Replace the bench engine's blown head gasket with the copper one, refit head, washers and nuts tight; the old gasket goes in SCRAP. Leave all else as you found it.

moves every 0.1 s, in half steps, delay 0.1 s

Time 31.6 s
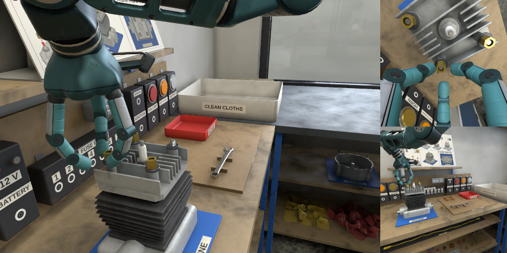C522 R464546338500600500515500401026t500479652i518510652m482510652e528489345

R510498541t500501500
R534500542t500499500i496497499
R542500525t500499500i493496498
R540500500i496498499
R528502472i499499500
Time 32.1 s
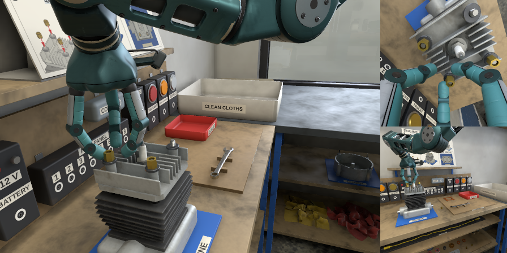C522 R470545344498600500514500401028t500479652i517510652m477513654e534500349

R518504450m505497498
R504502448m508495497
R479496465
R463498492m501499500
R449498509t500505499
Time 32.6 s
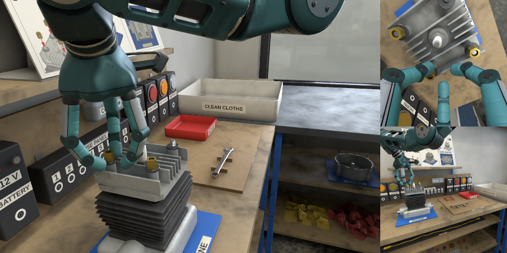C522 R470545336500600501514501401028t500473654i518510653m483510652e531493344

R455500523t500508498
R477504534
R509502537t500501500
R534502540t500499500
R545502531i494497498
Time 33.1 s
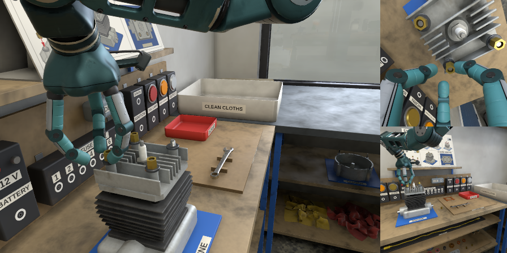C522 R467545342500600500515500401026t500480652i520512654m482510652e531495348

R541500504
R528502474i499500499
R518504450
R503504446m509495497
R480496463
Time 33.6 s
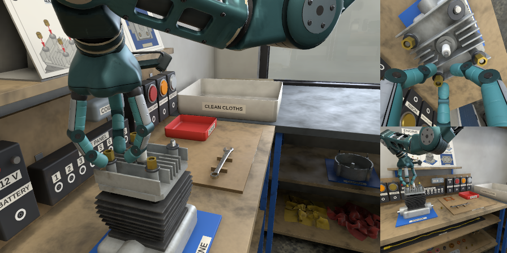C522 R471546336500600500515500401026t500479653i517510652m481511653e534498345

R463496492m501499499
R449498509
R453500524t500508498
R477504534m499501501
R510500535t500501500
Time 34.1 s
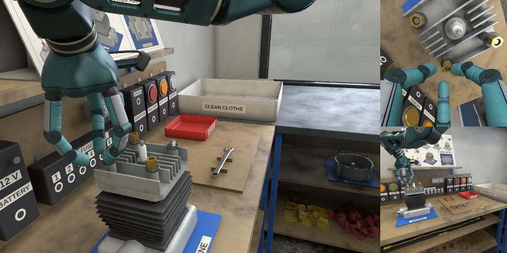C522 R463545339500600499515499401028t500480652i523513653m482510652e528490346

R534500540
R544500530t500499500i494496499
R541500504
R527502473i499499500
R518504450m507496497
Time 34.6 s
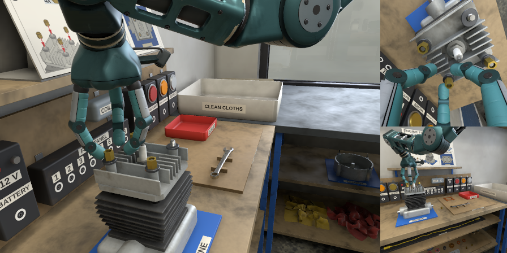C522 R471545343498600500514500401030t500480652i517510652m475514655e535500348

R501504448m509495496
R480498463
R463496492i501500500m501499500
R449498509m499501501
R452500523t500507498
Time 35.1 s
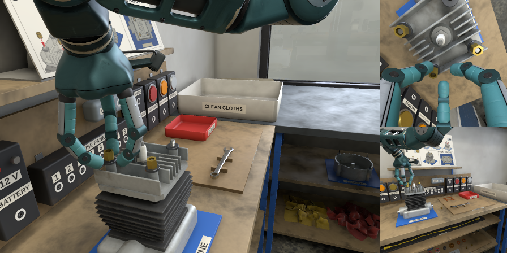C522 R466545337500600500514500401026t500477653i518510652m483510652e529490344

R479504533
R510500535t500501500
R534500540
R544500530t500499500i494496498
R541500504
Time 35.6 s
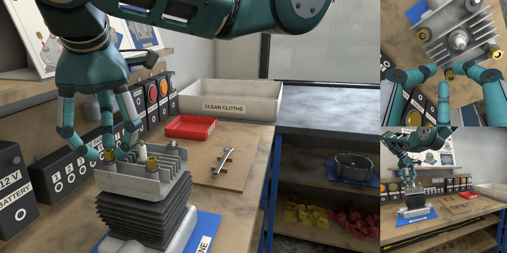C522 R469545344499600500515500401026t500480653i519511653m481511653e533498349

R527502473i499499500
R518504450m506496498
R503502446m509495497
R480496463
R463498492m501499500
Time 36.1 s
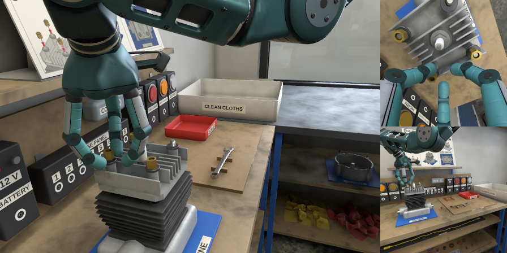C522 R471545335501600501514501401028t500474654i518510653m483510652e532495344

R449498509t500505499
R453500524t500508498
R477504534
R509500537t500501500
R534500540t500499500
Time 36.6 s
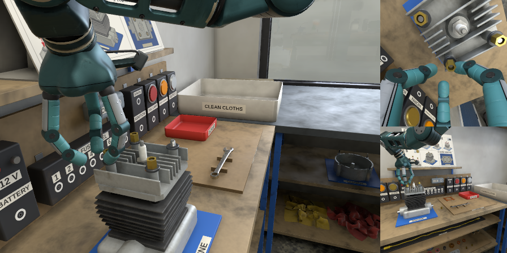C522 R464545340500600500515500401028t500480652i523513654m483510653e529492347

R544500530i494496498
R541500504i496498498
R528502474i499499499
R518504450m506497497
R503504446m508495497
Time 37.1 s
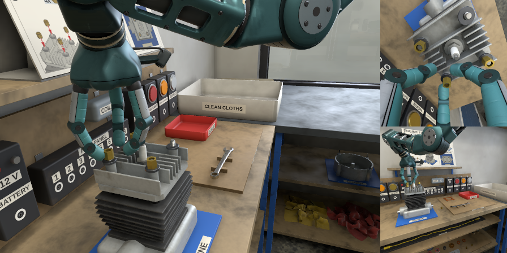C522 R471545340500600500514500401027t500479653i517510652m478513654e535500347

R480498463
R465496490m501499500
R449498509t500505498
R455500523t500508497
R480504534
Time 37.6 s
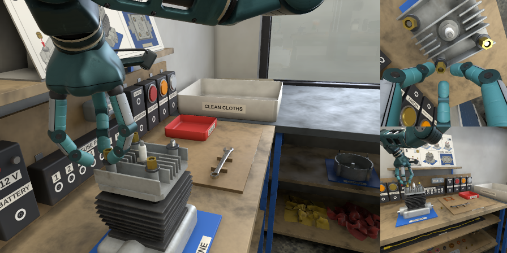C522 R464545338500600500515500401025t500479652i518510652m483510652e528489345

R510500535t500501500
R533500541t500499501
R543500531i494497499m499500500
R541500504
R527502473i499500500
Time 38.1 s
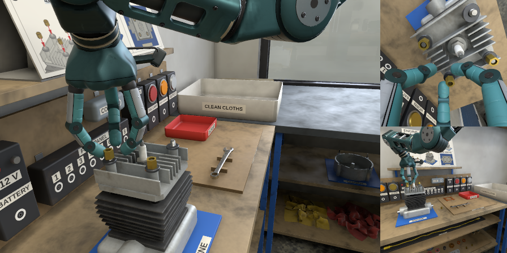C522 R470544344498600500514500401029t500479653i518510653m477513654e534500349

R517504452m506497498
R501504465m508495497
R479496496
R479496513m501499500
hold
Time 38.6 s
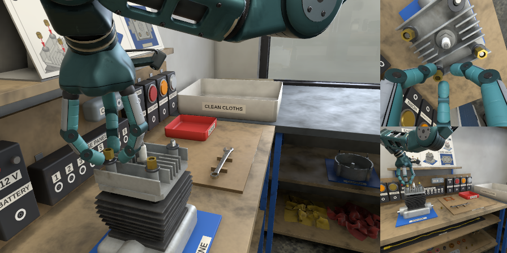C522 R469544339500600500515500401024t500479653i518510652m483510652e532495346

hold
hold
hold
hold
R501498499
